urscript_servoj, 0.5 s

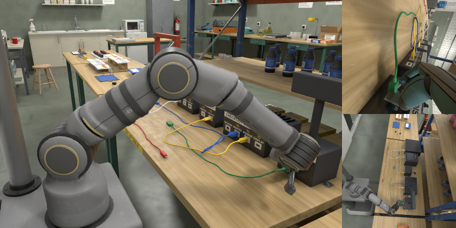R joints 26 46 0 82 -107 -59 -4, 617 -96 43, 78 4 -63, -7 100 -3, 7, tips 17 26 103, 14 54 105, 5 38 52. Torso joints 512. Base. Camera 24 -538 444, 41 84 -35, 90 -44 0
servoj([0.4476, 0.8105, -0.0083, 1.4309, -1.8682, -1.0362, -0.0727])
rq_move(233)
set_thumb([0.017, 0.026, 0.103])
set_index([0.014, 0.054, 0.105])
set_middle([0.005, 0.038, 0.052])
set_torso([0.512])
set_base([0.000, 0.000, 0.0000])

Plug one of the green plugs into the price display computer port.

servoj([0.4398, 0.8348, -0.0157, 1.3747, -1.8874, -1.0464, -0.0504])
rq_move(255)
set_thumb([0.017, 0.054, 0.091])
set_index([0.019, 0.022, 0.090])
set_base([0.000, 0.000, -0.0001])
